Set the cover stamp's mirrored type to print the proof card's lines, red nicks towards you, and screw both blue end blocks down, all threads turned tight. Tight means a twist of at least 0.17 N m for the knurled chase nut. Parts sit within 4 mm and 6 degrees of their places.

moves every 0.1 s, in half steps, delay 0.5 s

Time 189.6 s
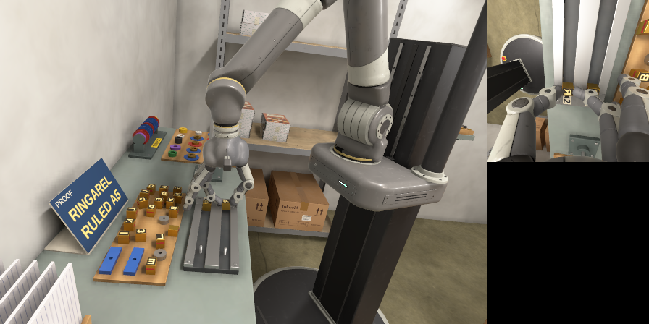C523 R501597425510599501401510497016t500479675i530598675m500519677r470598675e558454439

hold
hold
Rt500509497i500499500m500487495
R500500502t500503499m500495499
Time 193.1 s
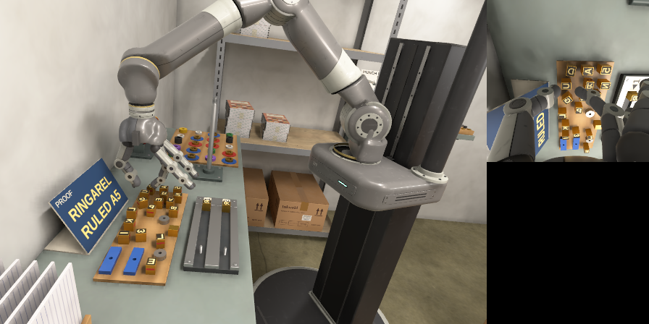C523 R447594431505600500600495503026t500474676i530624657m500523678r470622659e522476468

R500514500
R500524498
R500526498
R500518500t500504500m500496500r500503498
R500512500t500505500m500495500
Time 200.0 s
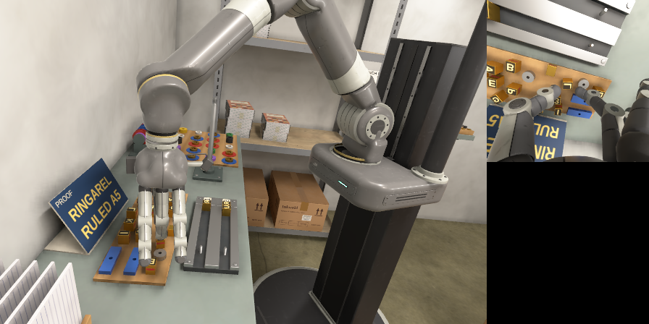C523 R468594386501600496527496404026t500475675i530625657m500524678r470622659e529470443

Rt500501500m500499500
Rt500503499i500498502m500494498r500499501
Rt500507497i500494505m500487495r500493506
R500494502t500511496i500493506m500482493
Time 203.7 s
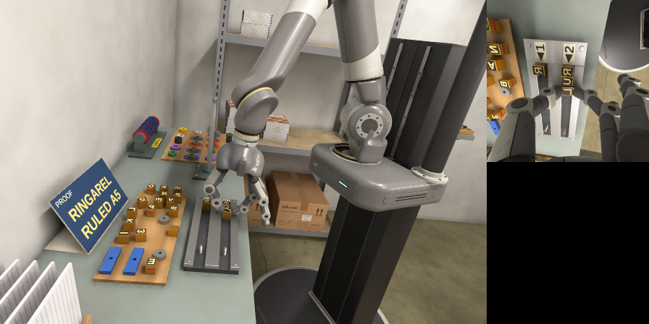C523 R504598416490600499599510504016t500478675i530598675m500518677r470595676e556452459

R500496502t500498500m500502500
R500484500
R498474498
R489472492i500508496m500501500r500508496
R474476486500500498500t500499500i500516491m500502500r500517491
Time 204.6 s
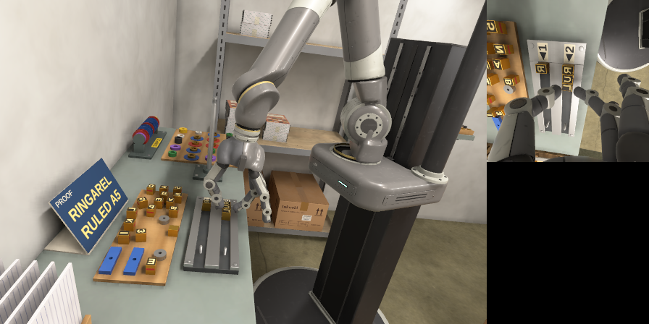C523 R504594416490600499599510504021t500476675i530598675m500521677r470595676e559451460

R408500441501494494500i500513489r500506495
R406500441499494494500
R406500443499496496500i500505496
R408500443501496496500i500505496r500504497
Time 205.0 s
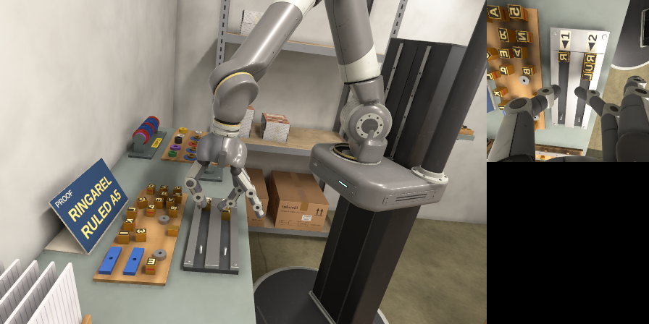C523 R491592409494600500600506506025t500475676i530612668m500523678r470616664e550455460

R413500446501494496500i500503497
R422502452500496498500i500501499r500503497
R444508467500498500500i500502498r500501499
R469512479498498500500
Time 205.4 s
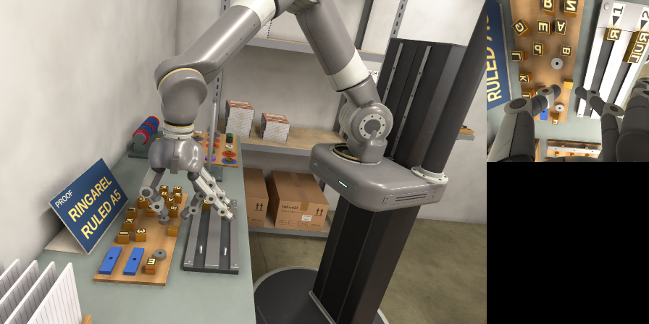C523 R471592396500600500599500511026t500474676i530622660m500524678r470622660e531467456

R485510492
R494504499
hold
R502500500
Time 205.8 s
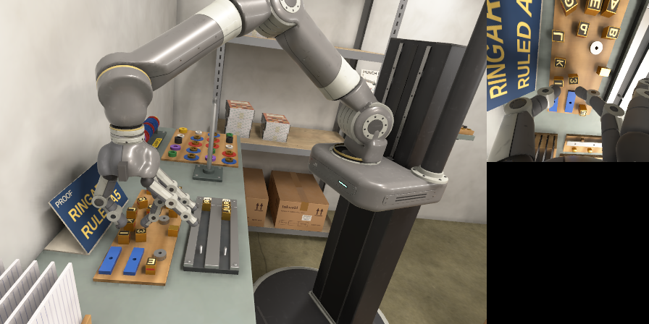C523 R453592385504600501599496514026t500474676i530623659m500524678r470625657e517482447

hold
hold
R500514500
R502526500
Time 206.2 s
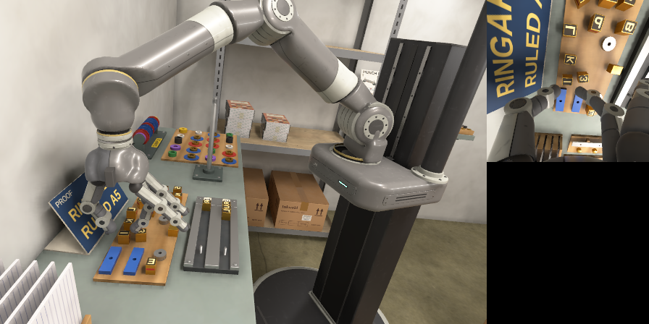C523 R450594383504600500599496515026t500474676i530623658m500524678r470625657e514487444

R502524500
R500514502
R499508508
R498506514t500505500i500502498m500495500
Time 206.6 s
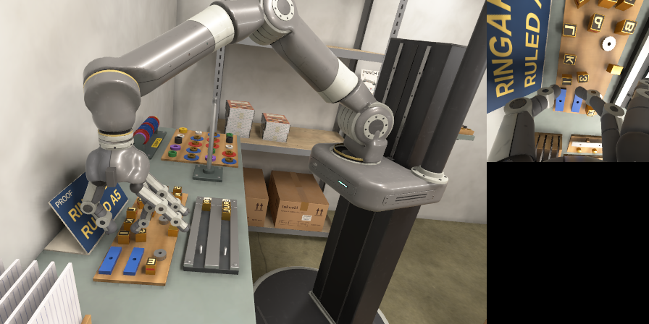C523 R450594383504600500599496515026t500474676i530623658m500524678r470625657e514487444

R500502510
R501502504t500501499m500498499
Rt500504498i500501499m500493497r500497502
Rt500508497i500497502m500488495r500493506
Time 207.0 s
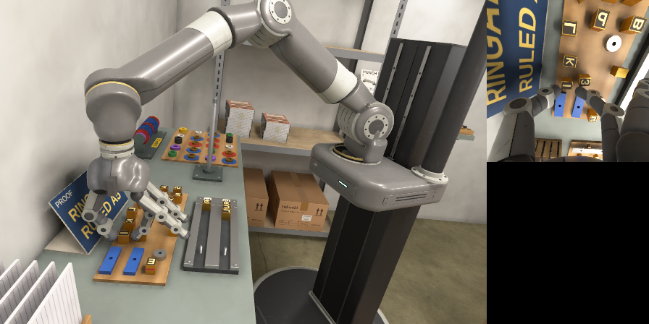C523 R450599383504600500599496515026t500474676i530623658m500524678r470625657e513488444

R500498500t500511496i500493506m500484494r500493506
R500492500i500492506r500492506
R500474500i500494504m500484495r500492506
R502456502t500510496i500495503m500484494r500492506
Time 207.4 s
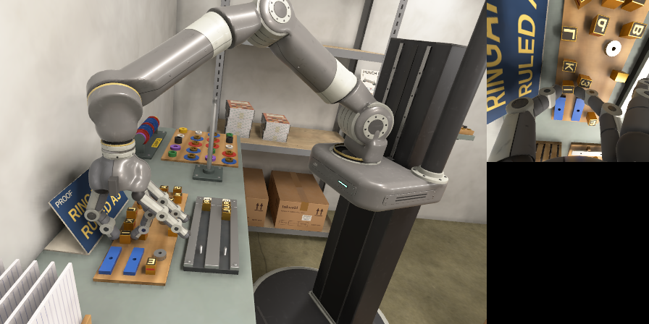C523 R450600385504600500599496515020t500477676i530622659m500521678r470625657e513488445

R511458510t500511496i500493505r500492505
R525472520502502502500i500492505m500483493r500492505
R545484537501504504500i500494504r500492505
R567492553499506506500i500498501r500492505
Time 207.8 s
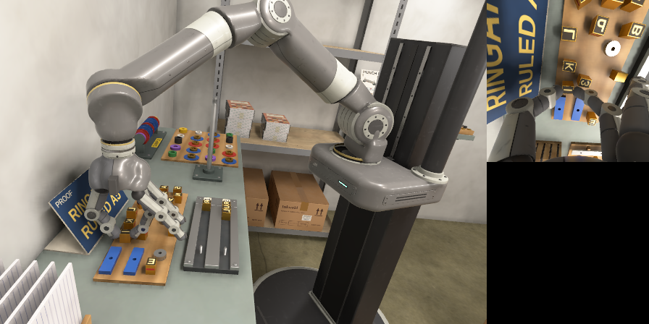C523 R450599385504600500599496515017t500479675i530613667m500519677r470616664e513488445

R579498565499506508500i500499501r500492504
R582500569499506508500e567436549
R584500570499506506500i500500499
R584500572499506506500i500504498r500497501
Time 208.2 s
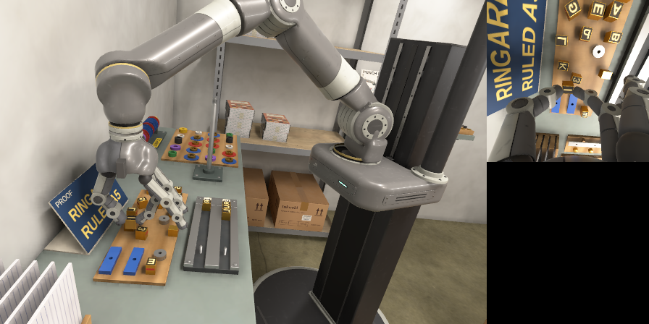C523 R454591388502600501599498514016t500479675i530605672m500518677r470606671e517482448

R579498567501506506500i500503498
R572500560501506504500i500497501
R552506542500504502500i500496502
R530514527500502500500
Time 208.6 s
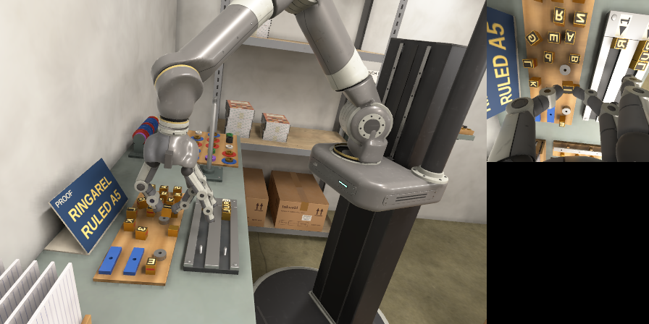C523 R471591402496600499599504509016t500479675i530604673m500518677r470597675e531467458

R512522512i500496502
R504524503
R500516498
Ri500497501
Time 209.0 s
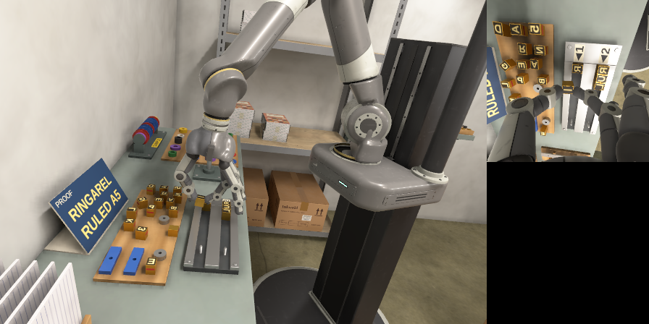C523 R488591417490600499599510505016t500479675i530603673m500518677r470595676e549456463

hold
Ri500497501
hold
hold
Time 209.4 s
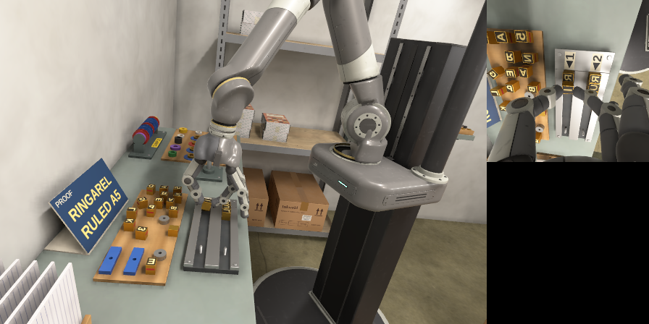C523 R490596419491600499599509504016t500479675i530599675m500518677r470595676e550455463

R500504502
R500508502500498502500
R504506503
R506502503500500500500
R504502503
R500504502
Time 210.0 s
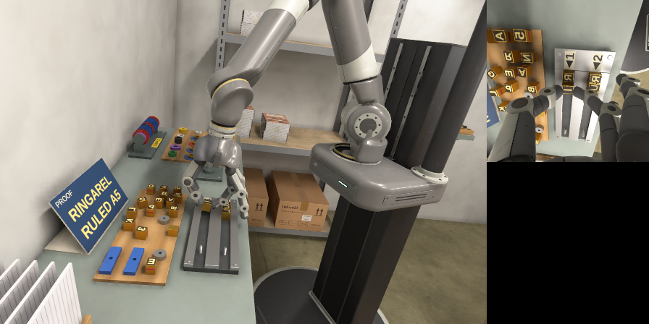C523 R490596419491600499599509504016t500479675i530595676m500518677r470595676e549455463

R500504502
R500504500
R500502500
hold
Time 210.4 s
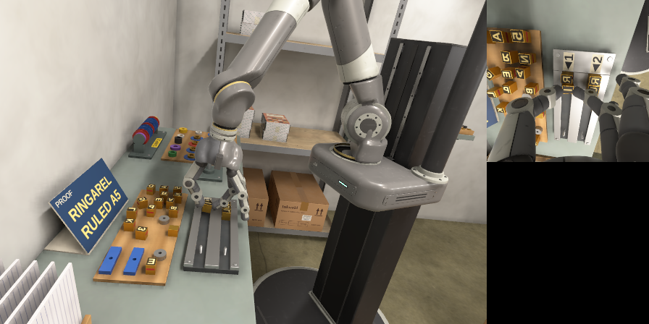C523 R491597419490599499599510505016t500479675i530595676m500518677r470595676e549456463

hold
R500500502t500506498m500491497
Rt500501500m500499500
R500498502t500498500m500501500
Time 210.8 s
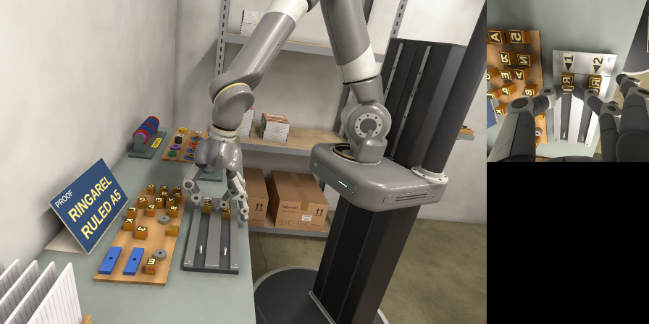C523 R491598419490600499599510505016t500479675i530595676m500518677r470595676e548456463

R500494500t500497500m500502500
R500484500
R500476500500502500500
R498472502500512500500i500513493m500502500r500514493
R493476503500526498500t500499500i500519489m500502500r500517491
R487486506500550498500i500520488m500502500r500517490
R482496509499572496500i500516489r500516489
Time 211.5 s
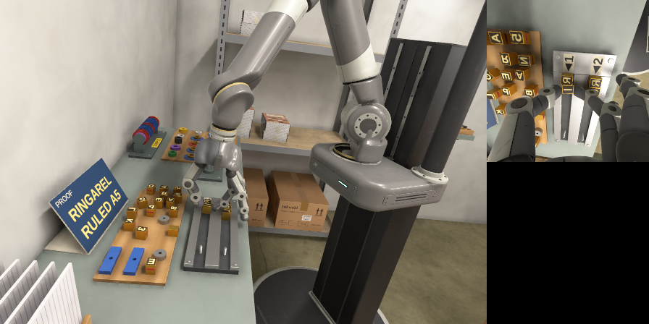C523 R490598420490600499599510505020t500477675i530595676m500520678r470595676e548456463

R480500511499588496500i500511492r500513490
R478500513499596496500i500506494r500509493
R476500512498598498500i500503497
R476500512496598497500i500503497r500504496
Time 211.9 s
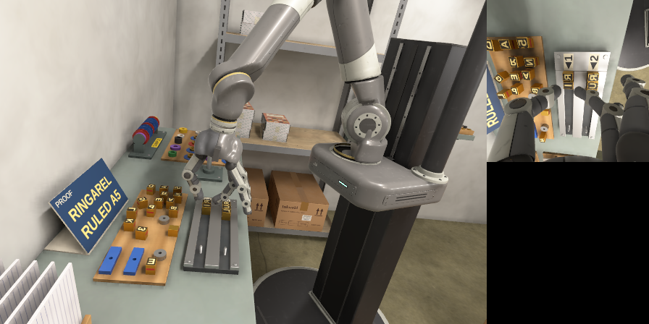C523 R490592420491600500599509494024t500475675i530606670m500522678r470606671e552454463

R478500513496596497500i500503497r500503497
R477500515496598499500r500503497
R477500515496598499500i500503497r500504496
R479500515496598501500i500503497
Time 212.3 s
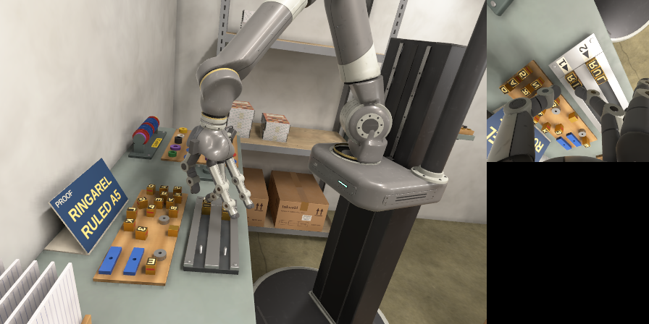C523 R486592422495600504576506435025t500475675i530622659m500523678r470621660e549455460

R478500513496598501500i500503497
R480500513496598501500
R478500513497598504500i500503497
R478500513497596504500i500503497
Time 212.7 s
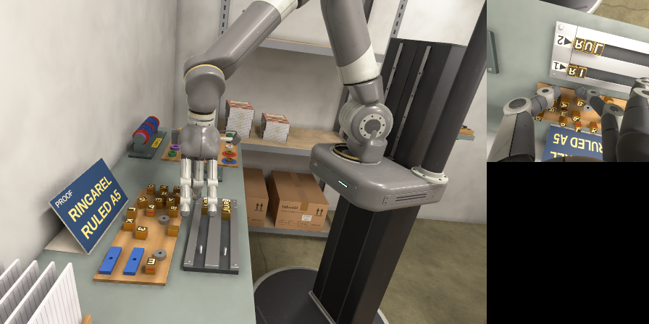C523 R480592425499600503510503401025t500475675i530620661m500523678r470622660e546457457

R482500511497590504500i500503497
R482500511499580504500i500504496
R487506508499556504500
R493514503500534502500i500506495
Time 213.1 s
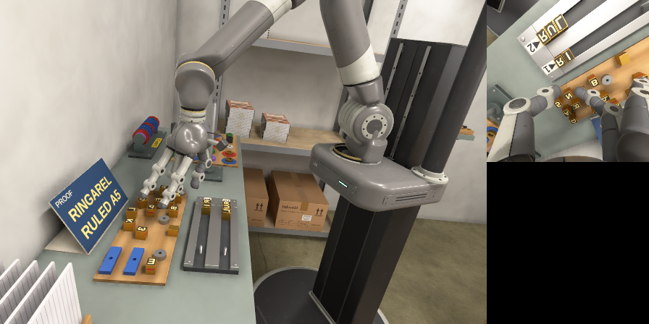C523 R476592428500600500438500422025t500475675i530618663m500523678r470622659e545457455

R498512502500516500500
R500506500
R500502500i500505496
Ri500505496
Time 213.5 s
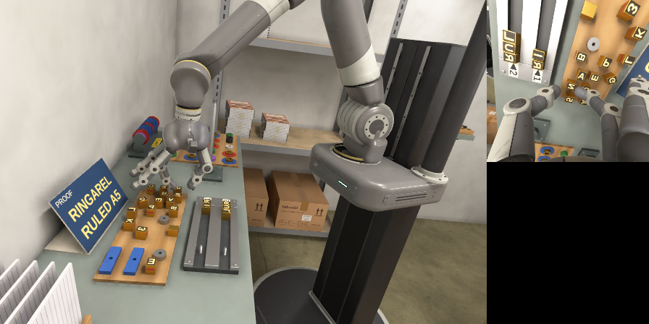C523 R471592431497600499402497480025t500475675i530615665m500523678r470622659e545458451

Ri500505496
Ri500504496
R502502500i500503497
R500512500
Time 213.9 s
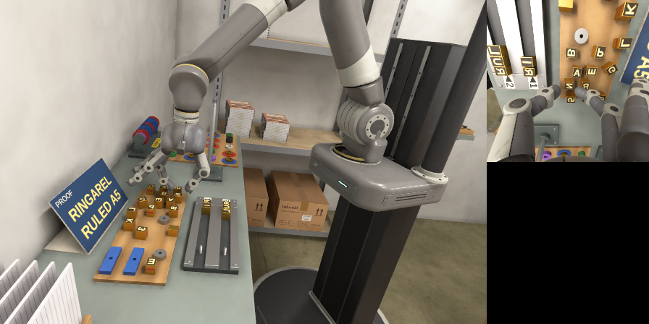C523 R470594432496600500400496496025t500475675i530618663m500523678r470622659e544459450

R500524500
R500524500
R500520500t500503500m500496500r500503497
R500512500t500504500
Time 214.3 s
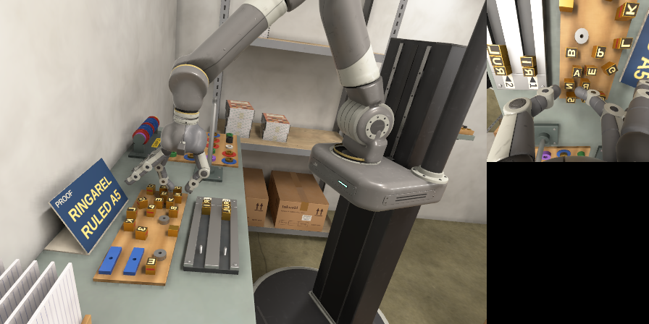C523 R470594432496600500400496496025t500475675i530622659m500523678r470622659e544459450

R500508500m500502501
Rt500499500m500501500r500503497
Rt500503499i500497502m500493498r500502498
R500498500t500508497i500493506m500485495r500498502
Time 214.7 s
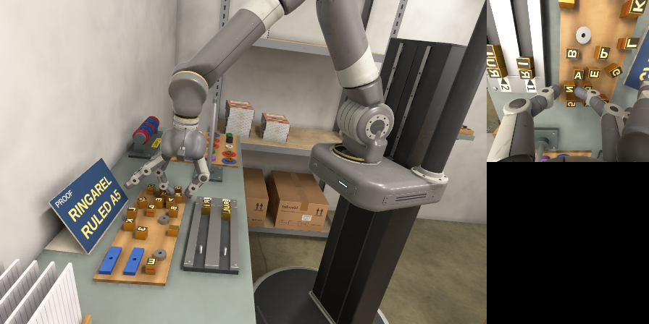C523 R470598432496600500400496496025t500475675i530625657m500523678r470622659e541460449

R500492500t500511496i500492506m500482493r500494504
R500474500t500511496i500492506m500484494r500493506
R502458498t500512496i500492506m500484494r500493505
R511458492500500502500i500492505r500496503
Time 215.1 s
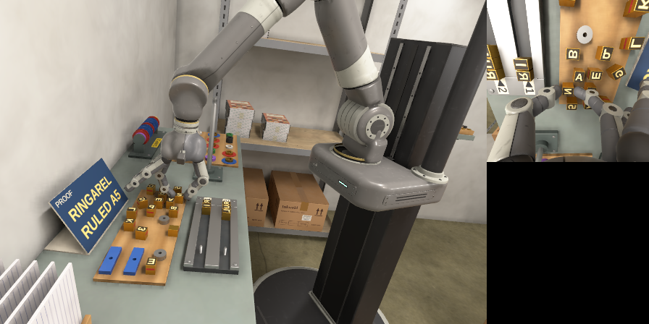C523 R470600432496600500400496496021t500477675i530625657m500521678r470621660e540461449

R521470481501500504500i500492505r500497502
R542486466501500508500i500492505r500496502
R560496453500500510500i500492505r500498501
R569498446500500512500i500492504r500497502
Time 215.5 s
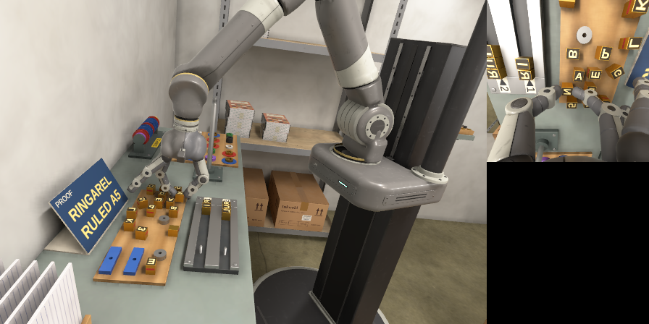C523 R470597432496600500400496496017t500478675i530616663m500518677r470613667e542460449

R567500446498500512500i500492504r500494503
R551508461499500508500i500493504r500495503
R530514478499500504500
R512520490r500497501
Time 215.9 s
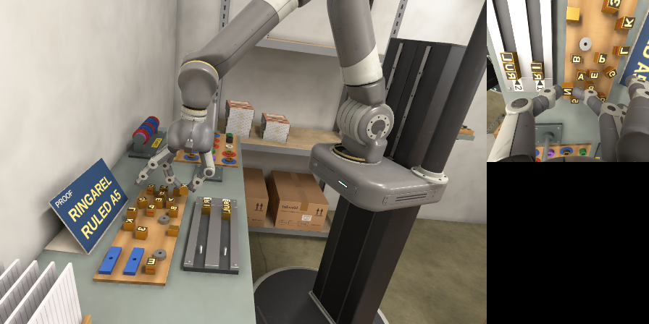C523 R475591427492600500400492496016t500478675i530607670m500518677r470608670e550455449

R503522496
R500516500
Rr500496502
hold
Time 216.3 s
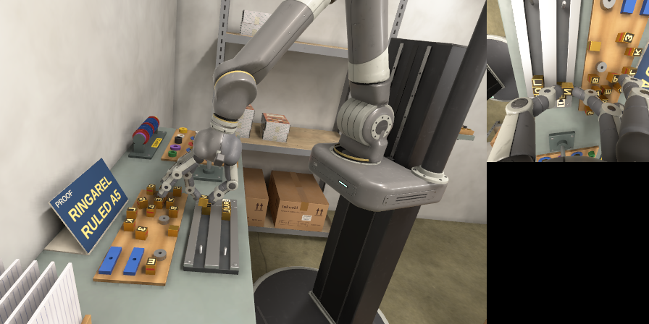C523 R489591416484599500401484496016t500478675i530597675m500518677r470602673e561451446

hold
hold
R498506502
R500508502
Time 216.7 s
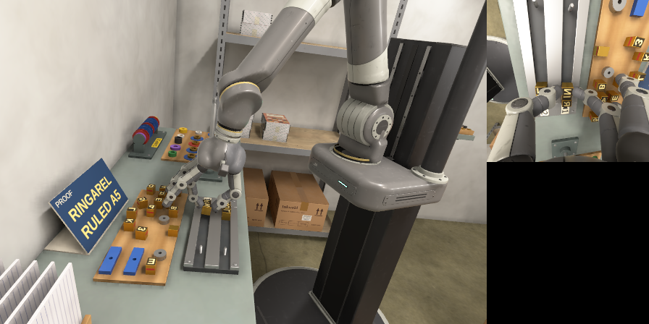C523 R490596415484599500401484496016t500478675i530595677m500518677r470599674e559452444

R502506502
R504502503
R504502503
R502504502
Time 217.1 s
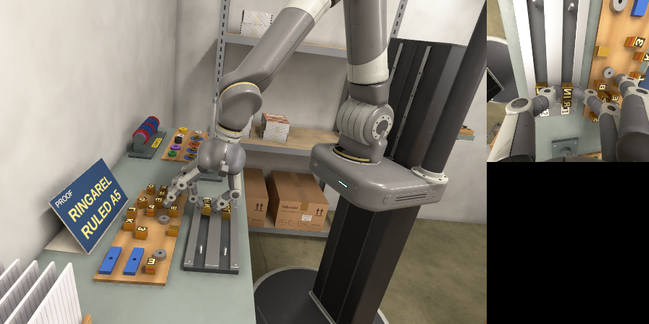C523 R490596415484599499401483496016t500478675i530595677m500518677r470596676e559452444

R500504502
hold
hold
hold
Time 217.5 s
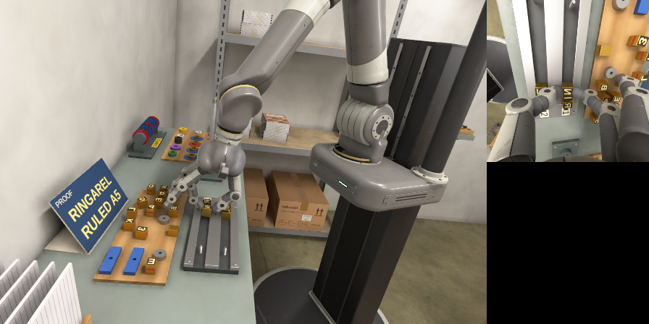C523 R491597416483599499401483496016t500478675i530595677m500518677r470596676e558453444

Rt500505498m500491497r500499500
R500500502t500499500m500499500r500501500
Rt500498500m500501500r500501500
R500496502t500498500m500502500
R500486500r500499500
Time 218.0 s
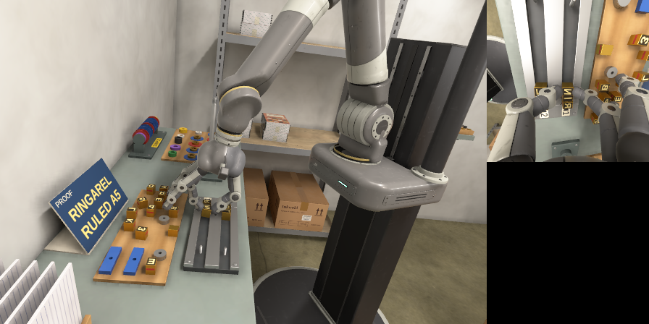C523 R491598416483599499401483496016t500479675i530595677m500518677r470596676e558453444

R500476500500502500500
R492472501500514500500t500499500i500514493m500502500r500513493
R482476501500530498500i500520488m500503500r500517491
R465488501501556496500t500499500i500520487r500516490
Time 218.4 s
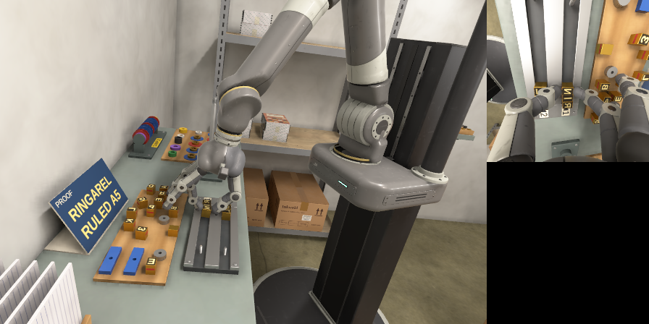C523 R490598416484599499401484496020t500476675i530595677m500520678r470597676e558453444

R451496505499580496500i500514490r500511492
R443500505499592496500i500511491r500506495
R441500505499596496500i500507494r500508494e452528468
R441500505496598497500i500505496
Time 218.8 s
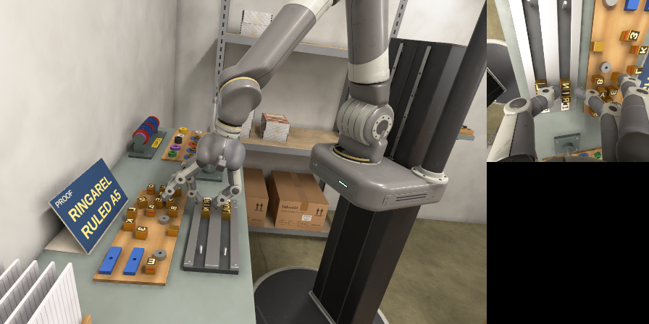C523 R489593416484599501401484504023t500476675i530602673m500522678r470603673e561452445

R440500507496598499500t500499500
R440500507496598499500r500505496
R440500507496598499500r500505495
R440502509496596501500r500505495
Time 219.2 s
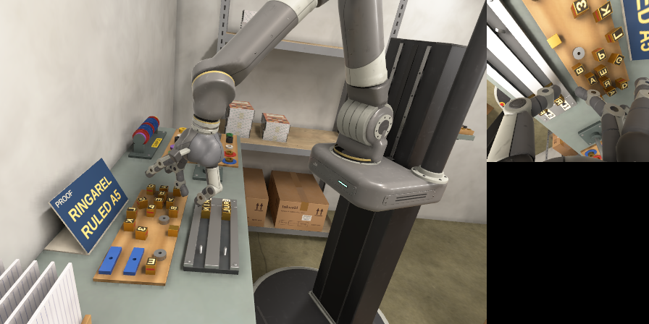C523 R478592417490599508422487561025t500475675i530621660m500524678r470613666e554455439

R442500507496596501500r500505496
R444500508495594503500
R448502508495586503500
R463508506495562503500
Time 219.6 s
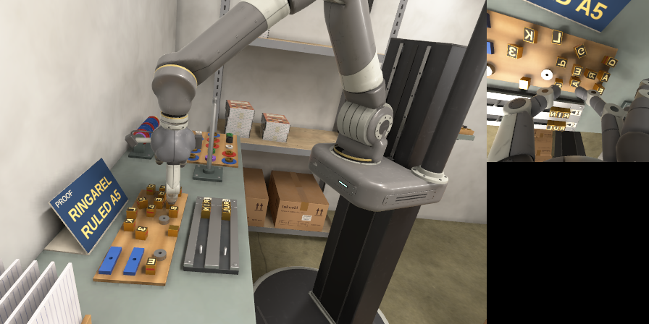C523 R465592419499600509487491599026t500474675i530625657m500524678r470620661e544463432

R475514504497540504500
R490512502500518502500
R498506500
hold
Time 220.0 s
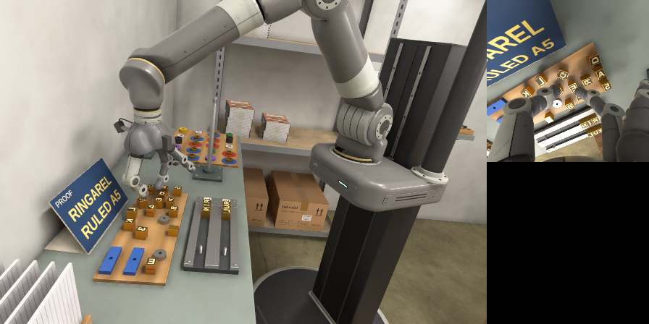C523 R453592420504600505557494582026t500474675i530625657m500524678r470624658e535471427

R500500500500500500500
R500500500
hold
hold
